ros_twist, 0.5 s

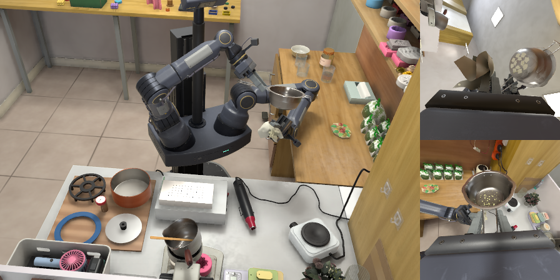R 366 87 420, 65 45 -62, 72 -62 30, 33. L 404 131 251, 35 -71 62, -8 64 77, 2. Base. Camera 1347 -624 1165, -68 35 -65, 43 90 3

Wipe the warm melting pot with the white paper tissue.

right_twist: {linear: {x: -0.002, y: -0.007, z: 0.006}, angular: {x: -0.02, y: 0.06, z: 0.07}}
right_gripper: {position: 0.020}
left_twist: {linear: {x: -0.002, y: 0.006, z: -0.001}, angular: {x: 0.07, y: -0.06, z: -0.06}}
left_gripper: {position: 0.005}
cmd_vel: {linear: {x: 0.000, y: 0.000}, angular: {z: 0.000}}
